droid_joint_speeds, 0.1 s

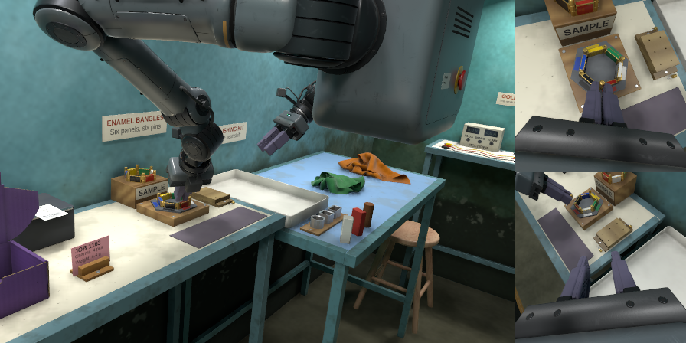R joints 55 89 -79 129 -29 5 -116, 400 -250 159, 36 63 -68, 87 -50 0, 35. L joints 92 24 -126 117 -30 -44 -45, 456 24 70, 53 -31 -79, -49 -87 1, 7. Torso joints 556. Base. Camera -237 770 436, 52 -81 -28, -82 -56 9

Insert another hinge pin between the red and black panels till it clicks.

[-0.01, -0.01, -0.01, -0.01, 0.01, 0.00, -0.01, 0.63, -0.02, 0.00, 0.00, -0.01, 0.02, 0.00, -0.02, 1.00, 0.005, 0.000, 0.000, 0.00]
